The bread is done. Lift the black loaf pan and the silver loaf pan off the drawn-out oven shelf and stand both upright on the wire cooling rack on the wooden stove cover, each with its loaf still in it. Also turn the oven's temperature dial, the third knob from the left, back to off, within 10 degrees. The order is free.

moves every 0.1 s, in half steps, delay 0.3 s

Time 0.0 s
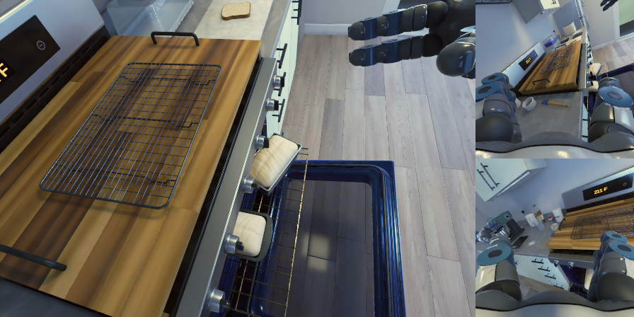C554 R536540309402507482487543589115t500428616i515570617m485570617e577484263 L458548181491507599591542505115t500572616i515429617m485429617e509484113

hold
R500506500 L500504500
R500520500e500518500 L500518500e498518499
R500534500e500536500 L500536500e500536500
R500544500e500544500 L500546500e497544501
R500548500e501544504 L500548500e494544500
R500544500e501542503 L502544501e496542499
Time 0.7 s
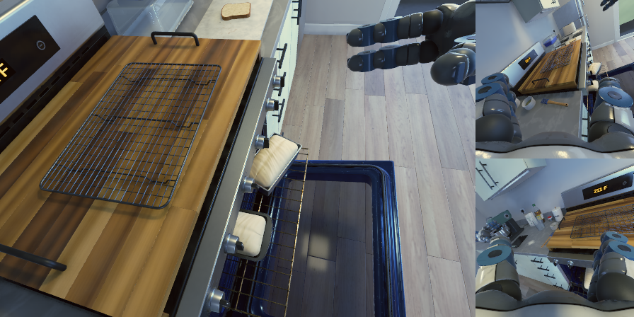C554 R536545309402507482487544589115t500428616i515570617m485570617e577488264 L458553181491507599591541505115t500572616i515429617m485429617e508488113

R500534500e499538496 L502534501e504538499
R503520499e496528492 L501518498e513528500
hold
L500500500
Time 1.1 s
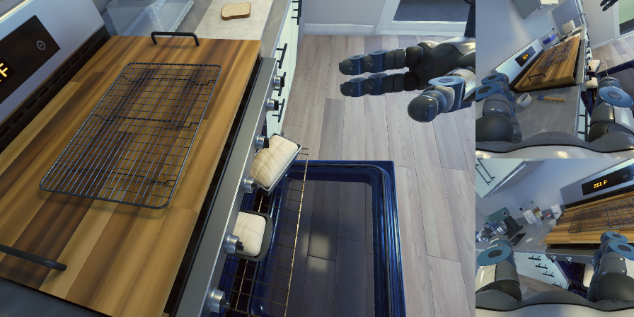C554 R536555309402507482487543589115t500428616i515570617m485570617e577497264 L458562181491507599591541505115t500572616i515429617m485429617e508497113

hold
hold
R500500500
R500506500496502499500t500504500i500495500m500495500
